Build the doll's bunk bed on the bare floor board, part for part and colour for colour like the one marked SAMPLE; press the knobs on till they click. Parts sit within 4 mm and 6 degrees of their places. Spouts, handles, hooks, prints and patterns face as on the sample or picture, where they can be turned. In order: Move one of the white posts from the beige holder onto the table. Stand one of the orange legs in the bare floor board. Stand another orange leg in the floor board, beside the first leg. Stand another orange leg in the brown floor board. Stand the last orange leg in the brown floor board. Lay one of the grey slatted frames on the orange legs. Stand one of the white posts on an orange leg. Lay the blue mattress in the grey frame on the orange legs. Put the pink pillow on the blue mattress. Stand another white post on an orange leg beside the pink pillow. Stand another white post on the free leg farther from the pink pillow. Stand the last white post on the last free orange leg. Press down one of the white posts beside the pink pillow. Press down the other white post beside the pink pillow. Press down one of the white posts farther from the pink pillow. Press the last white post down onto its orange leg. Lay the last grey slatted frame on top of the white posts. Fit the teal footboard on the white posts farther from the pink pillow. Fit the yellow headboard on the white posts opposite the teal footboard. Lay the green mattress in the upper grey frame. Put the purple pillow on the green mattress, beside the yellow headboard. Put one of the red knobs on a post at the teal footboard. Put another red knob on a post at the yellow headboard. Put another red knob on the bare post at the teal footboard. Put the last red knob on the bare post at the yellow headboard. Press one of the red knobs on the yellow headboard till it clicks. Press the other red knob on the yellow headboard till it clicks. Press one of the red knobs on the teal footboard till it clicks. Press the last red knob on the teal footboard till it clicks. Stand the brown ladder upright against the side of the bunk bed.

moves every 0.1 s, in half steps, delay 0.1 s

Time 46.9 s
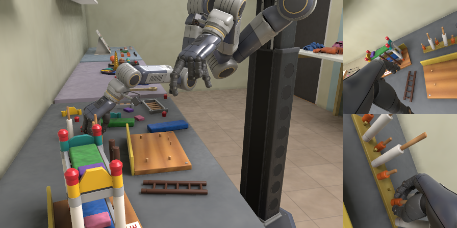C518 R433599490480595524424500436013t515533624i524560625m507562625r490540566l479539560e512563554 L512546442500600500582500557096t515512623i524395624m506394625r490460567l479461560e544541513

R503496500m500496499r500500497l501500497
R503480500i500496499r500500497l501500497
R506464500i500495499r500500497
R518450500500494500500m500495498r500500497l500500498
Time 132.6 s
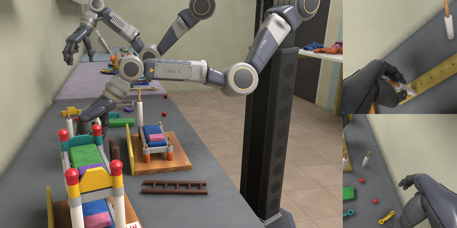C518 R406544558500600500437500422087t515496624i524598625m506598625r490541566l479539560e477542580 L443586447500600499598500519012t515467624i524440626m506440625r490460565l479461559e546545457

L503496500t502480493i498510496m500508496r500500497
L503484500t502481493r500500497l501499497
L504468501i498511496m499508496r500500497l501499498
L516454500l501499498
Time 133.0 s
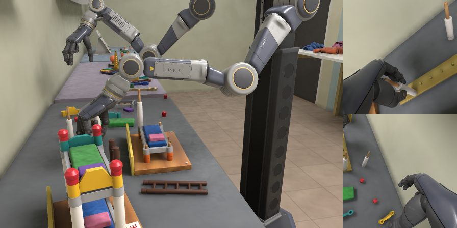C518 R406544558500600500437500422087t515496624i524598625m506598625r490541566l479539560e477542580 L443583447500600499598500519010t515465624i524441625m506441625r490460562l479460555e546545457

L531448498r500500497l500500498
L556454496500500503500
L578464496r500499497l500500498
L590470496
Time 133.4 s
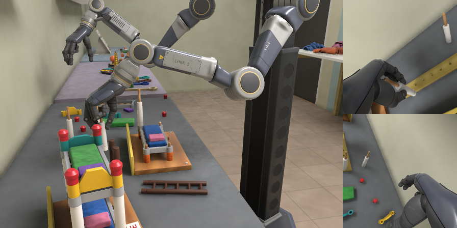C518 R406544558500600500437500422087t515496624i524598625m506598625r490541566l479539560e477542580 L454573447499600499598502519009t515465624i524441625m505441625r490460559l479460553e553550456

L593470496499500502500
L593472496r500499498l500499499e558532503
L588474497500500500500
L572480496502502501500
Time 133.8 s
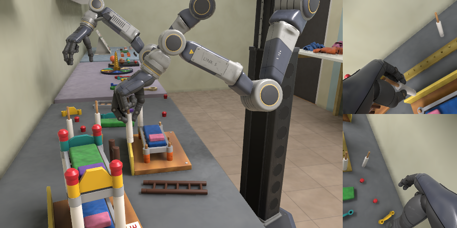C518 R406544558500600500437500422087t515496624i524598625m506598625r490541566l479539560e477542580 L473567446497600499598503520009t515465624i524441625m505441625r490458556l478459552e566557457

L552488498
L530502499
L514512499
L506514500
